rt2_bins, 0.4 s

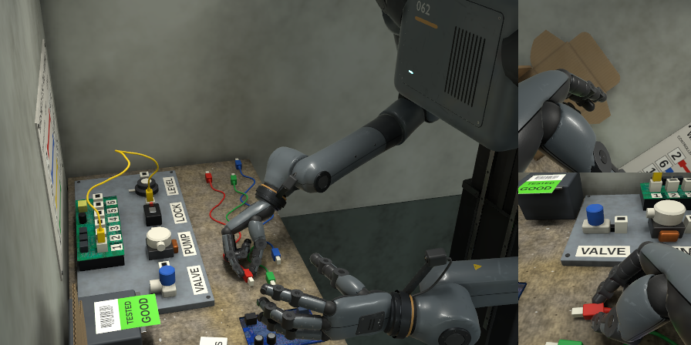R 400 -150 16, 14 59 -79, 93 -36 -10, 0, tips 15 34 123, 24 56 125, 6 43 73, -13 40 65. L 446 138 218, 47 -88 8, -88 -47 -4, 96, tips 17 13 122, 29 -106 123, 6 -107 125, -18 -107 121. Base. Camera 788 773 788, -36 -80 -49, -92 40 2

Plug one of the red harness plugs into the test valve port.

0 128 128 128 128 128 128 255 129 131 126 128 124 126 128 128 126 128 128 126 128 128 128 128 128 128 0 128 128 128 128 128 128 128 128 128 128 128 128 128 128 128
